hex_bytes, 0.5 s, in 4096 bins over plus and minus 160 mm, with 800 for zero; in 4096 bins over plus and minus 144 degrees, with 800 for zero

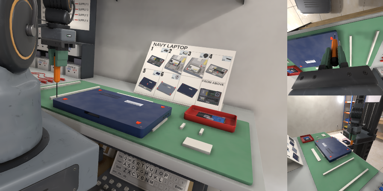R -269 95 631, 0 100 0, -88 0 47, 18. Base. Camera 257, 3 27 96, 99 -12 0

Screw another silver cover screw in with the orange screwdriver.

8338498057FE80346DE91800800800
